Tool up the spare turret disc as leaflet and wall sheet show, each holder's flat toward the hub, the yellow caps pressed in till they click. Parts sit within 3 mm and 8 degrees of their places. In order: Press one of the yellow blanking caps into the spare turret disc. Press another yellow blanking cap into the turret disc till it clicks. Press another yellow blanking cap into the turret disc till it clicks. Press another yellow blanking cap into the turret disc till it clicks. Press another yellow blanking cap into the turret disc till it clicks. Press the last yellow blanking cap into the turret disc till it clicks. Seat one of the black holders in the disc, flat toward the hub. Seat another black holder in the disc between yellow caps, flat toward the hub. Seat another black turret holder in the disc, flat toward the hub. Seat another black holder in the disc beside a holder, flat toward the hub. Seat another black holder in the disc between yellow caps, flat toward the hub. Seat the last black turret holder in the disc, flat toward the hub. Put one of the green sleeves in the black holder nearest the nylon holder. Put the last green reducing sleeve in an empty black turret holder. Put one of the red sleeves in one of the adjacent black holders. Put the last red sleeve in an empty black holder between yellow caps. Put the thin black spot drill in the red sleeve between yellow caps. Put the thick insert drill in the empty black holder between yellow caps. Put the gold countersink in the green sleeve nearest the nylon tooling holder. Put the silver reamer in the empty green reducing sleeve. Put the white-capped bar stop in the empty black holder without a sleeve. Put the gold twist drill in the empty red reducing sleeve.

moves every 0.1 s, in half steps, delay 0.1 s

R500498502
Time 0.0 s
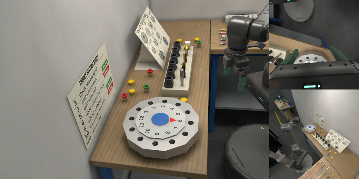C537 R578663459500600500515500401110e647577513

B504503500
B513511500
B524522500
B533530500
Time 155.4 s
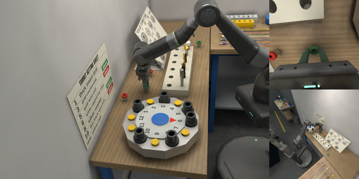C537 R488717538500600500476500403032e562609514

hold
R502490498
R503480497
R509462486498500500500
R516448472496500501500
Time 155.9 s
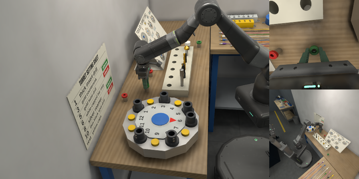C537 R488713537500600500476500403032e564607513

R524440453492500502500
R531438438490500502500
R533440431490500502500
R537444428492500502500
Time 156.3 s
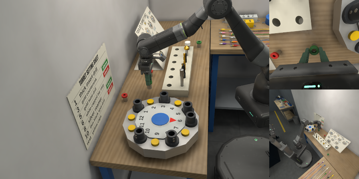C537 R495699523498600493476492403032e574597509

R538446426490500502500
R536446426490500502500
R536446426490500502500
R538450426490500502500
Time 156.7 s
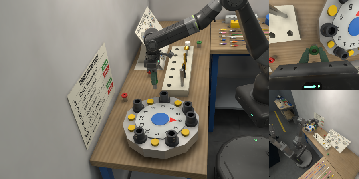C537 R503687506496599486476485404032e587589503

R537458430492500502500
R533468437494500499500
R524490453496500499500
R516508470496500501500
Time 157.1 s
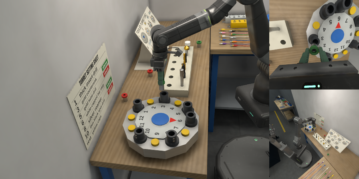C537 R509683494495598482476482405032e595585500

R509508486
hold
hold
hold
hold
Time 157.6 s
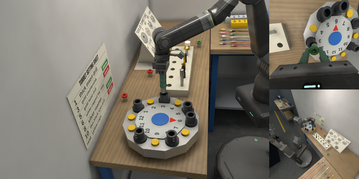C537 R509684493495598481476481405032e595584499

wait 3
R502508502
R503518503502498502500
R503514505
R503504505500500500500
R504500507
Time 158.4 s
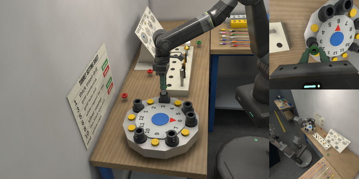C537 R510687494495598482477481404032e594585499

R503502505
R503504503502500500500
R503506503506500499500
R502508502510500498500
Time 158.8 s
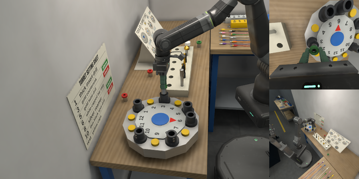C537 R510687494495598482477481405032e594585499

R500506498514500497500
R502502498518500496500
R501502496518500496500
R499502496518500496500
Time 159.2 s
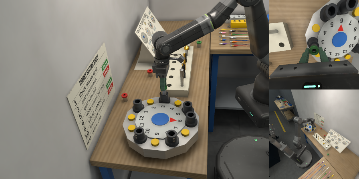C537 R510688493498600492477491403032e593586496

R499502496516500498500
hold
hold
hold
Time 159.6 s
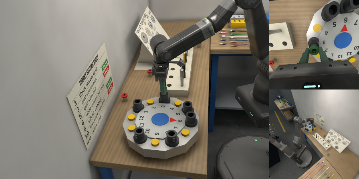C537 R509689493499600500476500403032e592587494

R502512501
R502526501
R500530500500500500500
R500524500
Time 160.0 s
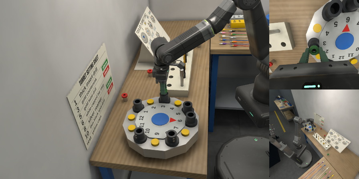C537 R509694493500600500476500403032e590588494

R502512502
hold
hold
R502502502500500500513
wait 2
R502500502
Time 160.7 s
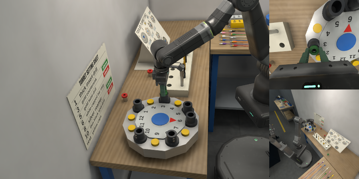C537 R509695493500600500477500403036e589588494

hold
R502494500
R502486500
R505476503
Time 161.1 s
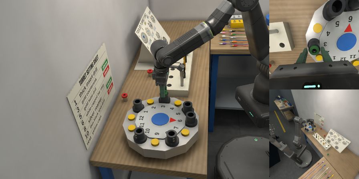C537 R509694493500600500476500403045e589588494

R510458518
R519442537500500500507
R531448563
R542464583
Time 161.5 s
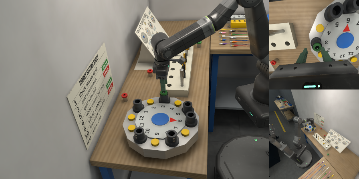C537 R512685499499600500477500403045e596584498

R546478592
R547488596
R547496596
R547498596
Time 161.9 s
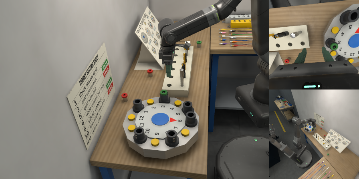C537 R522681519499600500477500403052e604580506

R547500596
R547502596
R547502596
R549502596
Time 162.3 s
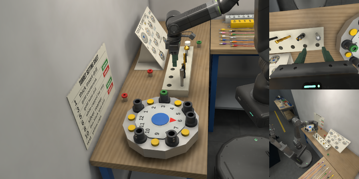C537 R532681541500600500477500403052e609579512

R547502596
R547502596
R547502596
R547502596
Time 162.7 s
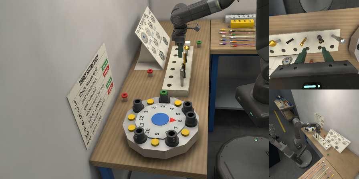C537 R542682562499600500477499403052e611579519

R547502596
R545502596
R546502594
R546502594
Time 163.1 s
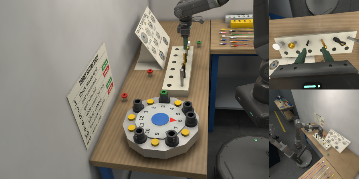C537 R553682586499600500477499403052e610581527

R546502594
R546502594
R546504594
R546508594
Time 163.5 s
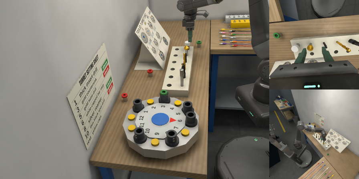C537 R562683605500600500477500403052e609584538

R546512594
R546516592
R544522593
R543530591
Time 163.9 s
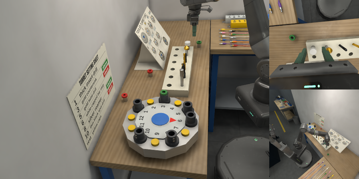C537 R572686626500600500477500403052e608590552

R542540585
R538550577
R531562563
R523568546
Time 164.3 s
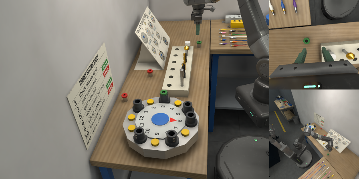C537 R581697645500600500476499403052e607600567

R514560525
R507546511
R502526500
hold
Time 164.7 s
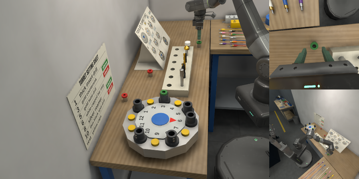C537 R583709650500600500477500403052e606605572

hold
hold
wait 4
R499498496
hold
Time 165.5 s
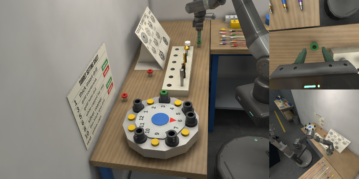C537 R583709650500600500476500403052e606605572

hold
hold
R502516500
R500532500
R500536500
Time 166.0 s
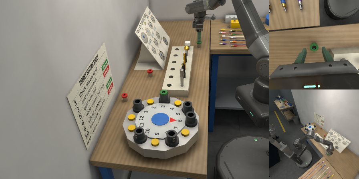C537 R583713650500600500477500403052e605606573

R500528498500500500466
R502516498
R502508498
hold
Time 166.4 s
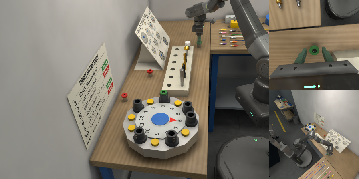C537 R583717650500600500477500403052e605608575

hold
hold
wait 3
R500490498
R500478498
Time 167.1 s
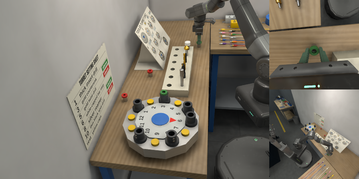C537 R583717650500600500477500403033e605608575

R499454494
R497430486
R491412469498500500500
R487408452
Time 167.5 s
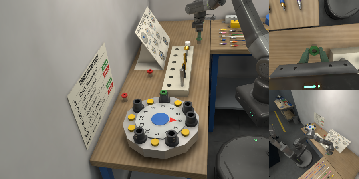C537 R583706648500600500476500403033e607601568

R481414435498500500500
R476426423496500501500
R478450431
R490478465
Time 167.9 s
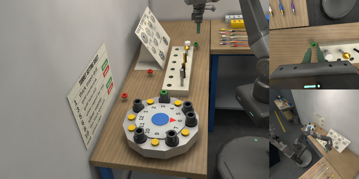C537 R578688634499600498477498403018e610591555

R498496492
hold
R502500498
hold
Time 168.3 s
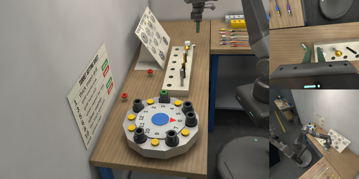C537 R577687631499600498477498403018e610591554

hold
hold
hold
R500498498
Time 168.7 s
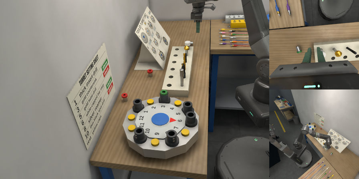C537 R577687631499600498477497403018e610591554

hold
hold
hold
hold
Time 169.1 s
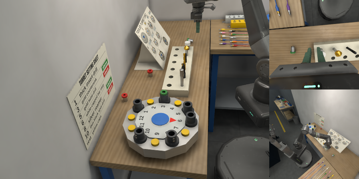C537 R577687631499600498477498403018e610591554

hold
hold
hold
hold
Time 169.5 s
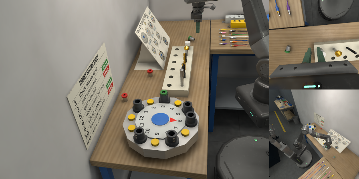C537 R577687631499600498477497403018e610591554

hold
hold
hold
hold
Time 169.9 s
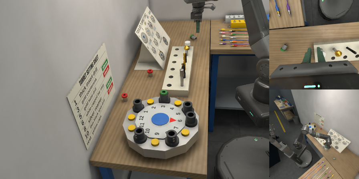C537 R577687631499600498477497403018e610591554

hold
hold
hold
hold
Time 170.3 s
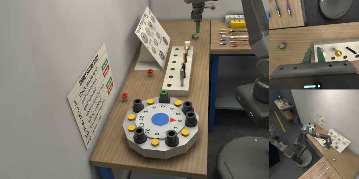C537 R577687631499600498477498403018e610591554

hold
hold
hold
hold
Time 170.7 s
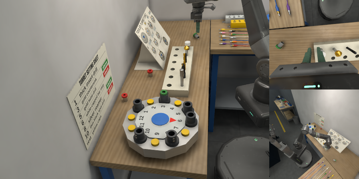C537 R577687631499600498477498403018e610591554

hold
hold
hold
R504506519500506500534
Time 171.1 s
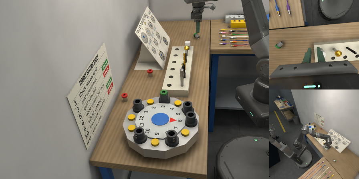C537 R577687631499600498477498403018e610591554

R507512539500514500500
R509518555500522500500
R510520559502530500500
R510520563502532500500
